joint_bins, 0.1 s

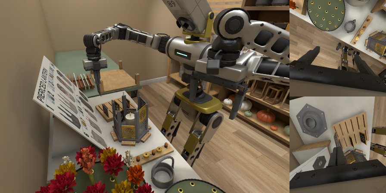R joints 109 43 -106 89 -76 86 -45, 491 -219 208, 0 1 -100, -100 1 0, 2. L joints 149 80 -119 120 -67 111 -126, 306 351 312, 0 1 -100, 22 -98 -1, 110. Torso joints 423. Base. Camera 654 588 546, -43 -76 -48, -87 49 0

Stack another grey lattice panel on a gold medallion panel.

133 118 131 126 135 131 169 0 128 128 128 128 128 128 128 255 128 128 128 128
